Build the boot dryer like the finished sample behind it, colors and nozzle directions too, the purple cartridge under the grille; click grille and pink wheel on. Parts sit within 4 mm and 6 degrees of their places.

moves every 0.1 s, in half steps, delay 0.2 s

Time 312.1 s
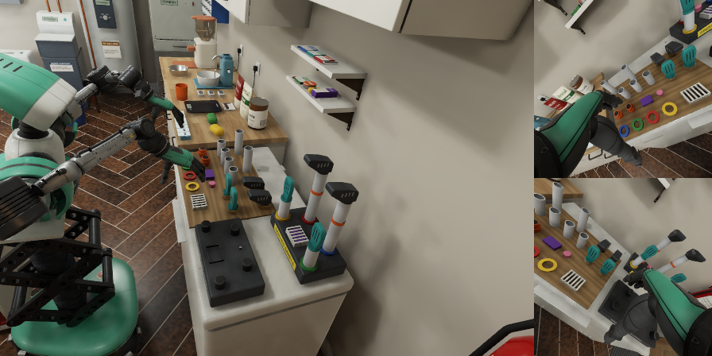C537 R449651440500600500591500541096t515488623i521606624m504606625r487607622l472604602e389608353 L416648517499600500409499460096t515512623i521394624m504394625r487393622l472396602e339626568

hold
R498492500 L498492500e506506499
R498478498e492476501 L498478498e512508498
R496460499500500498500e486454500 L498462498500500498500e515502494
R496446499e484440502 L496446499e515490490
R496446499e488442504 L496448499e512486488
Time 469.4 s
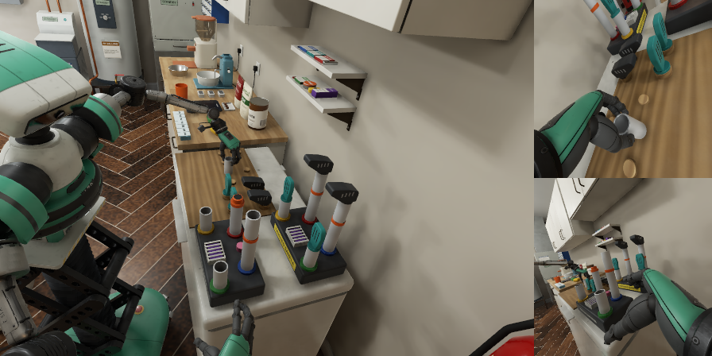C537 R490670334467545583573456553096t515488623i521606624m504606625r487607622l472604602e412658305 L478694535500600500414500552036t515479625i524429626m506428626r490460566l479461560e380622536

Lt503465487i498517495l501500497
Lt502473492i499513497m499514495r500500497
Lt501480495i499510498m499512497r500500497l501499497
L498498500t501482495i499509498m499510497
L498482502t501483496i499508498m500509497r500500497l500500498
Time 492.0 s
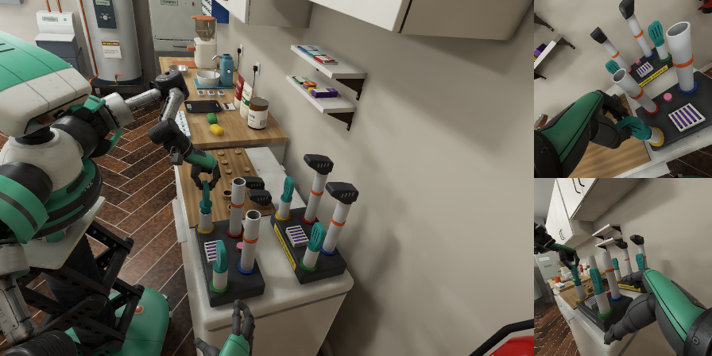C537 R490670334467545583573456553096t515488623i521606624m504606625r487607622l472604602e412658305 L468650432501600501406501466011t515467624i524441625m507441625r490457556l478458551e428602507

L500512500
L500512500
L498510500
L498510500
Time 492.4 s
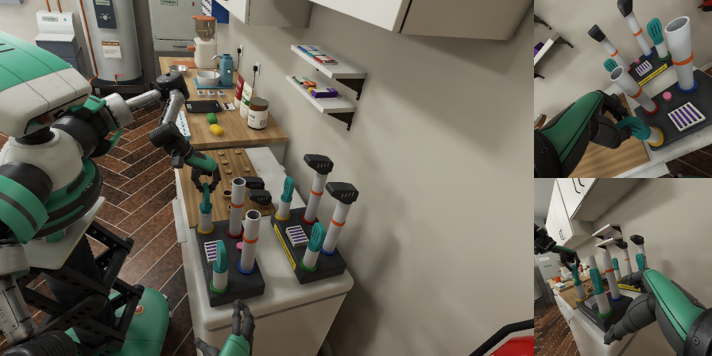C537 R490670334467545583573456553096t515488623i521606624m504606625r487607622l472604602e412658305 L468653432500600501406501466011t515467624i524441625m507441625r490457556l478458551e429603507

L500510500
L500510500
L500510500
L500510500
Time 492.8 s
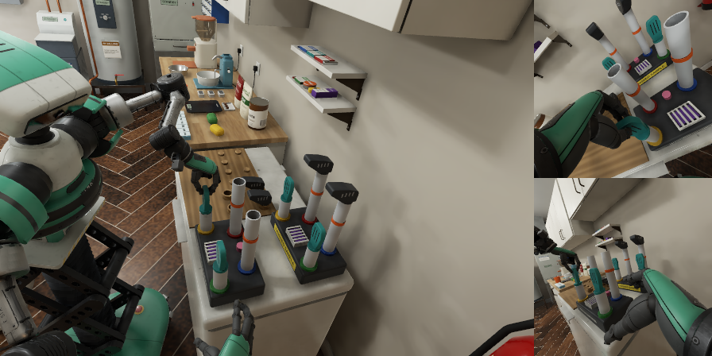C537 R490670334467545583573456553096t515488623i521606624m504606625r487607622l472604602e412658305 L468655432501600501406501466011t515467624i524441625m507441625r490457556l478458551e429604507

L500508500
hold
hold
L500504502
hold
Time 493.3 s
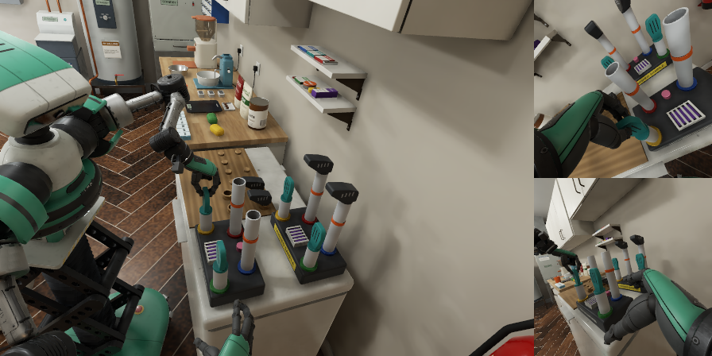C537 R490670334467545583573456553096t515488623i521606624m504606625r487607622l472604602e412658305 L468656432501600501406501466011t515467624i524441625m507441625r490457556l478458551e429605507

Lt501489497i498506498m500505498
L498502500t500499500i500500501m500501500
L500500500t500501500i500499500m500499500
Lt500501500i500498500m500498500
L500494502t500502499i500498499m500498499
L498484500t500502500i500497500m500497500
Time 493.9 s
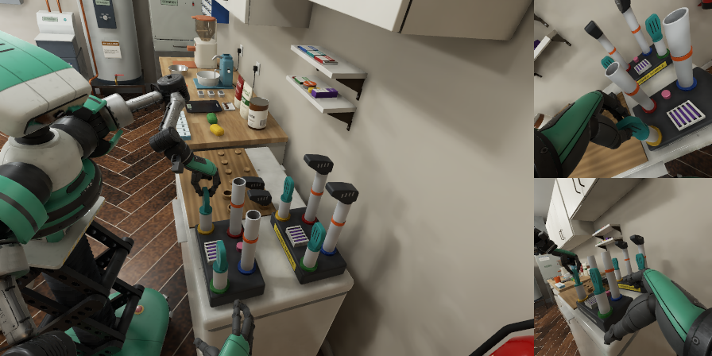C537 R490670334467545583573456553096t515488623i521606624m504606625r487607622l472604602e412658305 L468656432501600501406501466013t515468624i524440626m507440625r490457556l478458551e429605507

L498470500t500508500i500491500m500492500r500502504l500501501
L500462500t500513500i500487500m500487500l501502505e493476497
L502440502500506500500t500516500i500483500m500483500r500502507l500501504
L505412505500520500500t500517500i500483500m500482500l500501503
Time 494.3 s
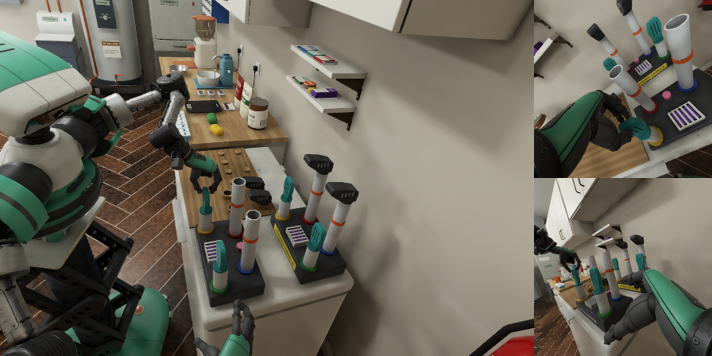C537 R490670334467545583573456553096t515488623i521606624m504606625r487607622l472604602e412658305 L468652432500600501406501466025t515474624i524433626m507434625r490458558l478459552e429604507

L515398518500534500500i500488500l500500502
L531402534500544500500r500500502
L550432551500550500500r500500502l501500502
L568474569500554500500
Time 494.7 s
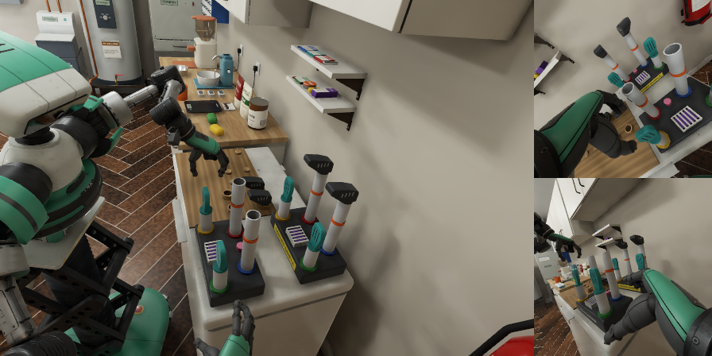C537 R490670333467545583573456553096t515488623i521606624m504606625r487607622l472604602e412658305 L470635434501600501402501482063t515492624i524415626m507414625r490459563l478460556e425599510

L580518579500558500500r500500502l500500502
L584552581500560500500
L582574579500562500500e468548533
L577588574500562500500
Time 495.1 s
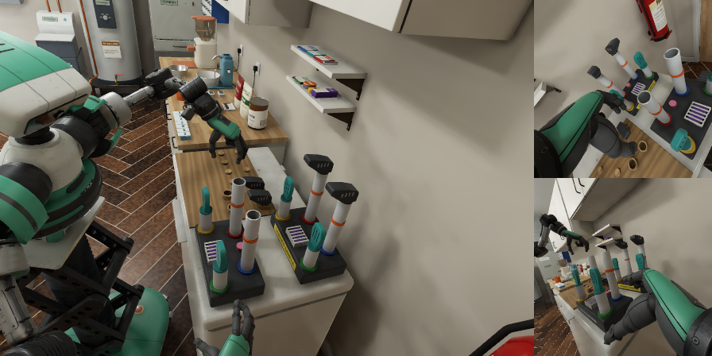C537 R490670334467545583573456553096t515488623i521606624m504606625r487607622l472604602e412658305 L484631448500600501402500521065t515493624i524414626m507413625r490459566l479460558e416605520

L571594571500560500500l501501501
L568600567500560500500
L566604563500560500500
L563608560500558500500
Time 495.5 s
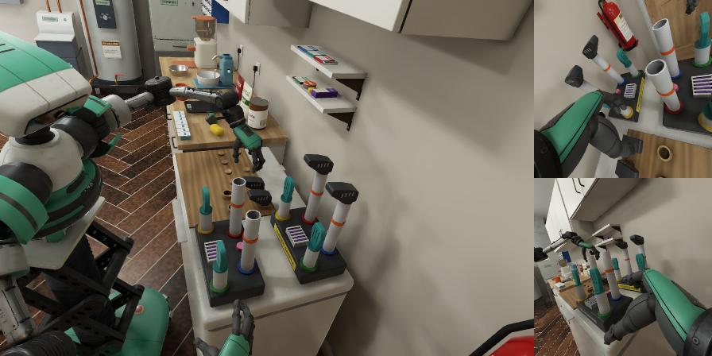C537 R490670334467545583573456553096t515488623i521606624m504606625r487607622l472604602e412658305 L500649463499600500420499560065t515493624i524414626m507413625r490459566l479461559e413615525

L559608556500556498500
L554608553502552498500
L542596542502544498500e558534439
L528578528502530498500e545526447
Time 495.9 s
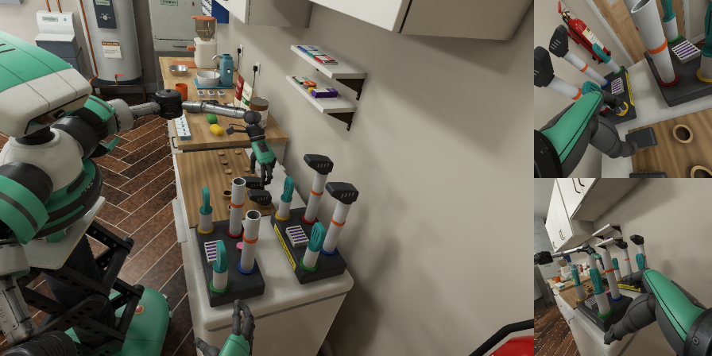C537 R490670334467545583573456553096t515488623i521606624m504606625r487607622l472604602e412658305 L512671475499600499450500587065t515493624i524414626m507413625r490460566l479461560e421624519

L514552516502516498500e525518466
L505528507
L500512502
hold
